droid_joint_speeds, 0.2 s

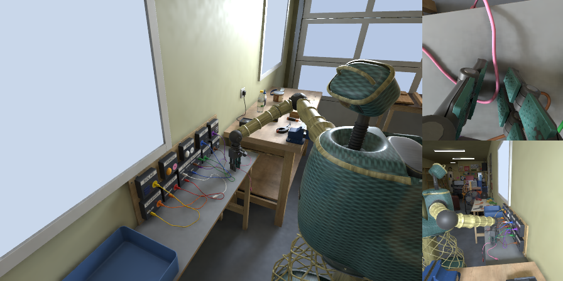R joints 121 76 41 120 -93 -70 -103, 570 -445 22, -1 1 -100, 58 82 0, 26. Torso joints 622. Base. Camera 325 843 942, 27 -84 -48, -96 -29 -2

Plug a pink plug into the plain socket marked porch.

[0.00, 0.02, -0.01, -0.01, 0.00, 0.00, -0.02, 0.77, 0.000, 0.000, 0.000, 0.00]
